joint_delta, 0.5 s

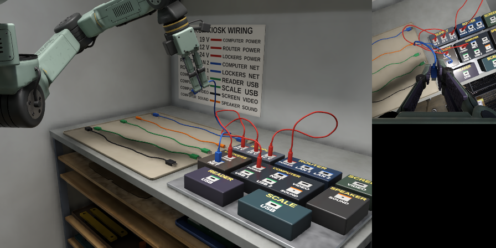R joints -43 111 62 116 77 92 -58, 651 -170 1053, 36 -14 -92, -37 -93 0, 14. Torso joints 615. Base. Camera 6 -833 1207, 64 71 -28, 74 -67 -1

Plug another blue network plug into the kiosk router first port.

R706492583422677504349495
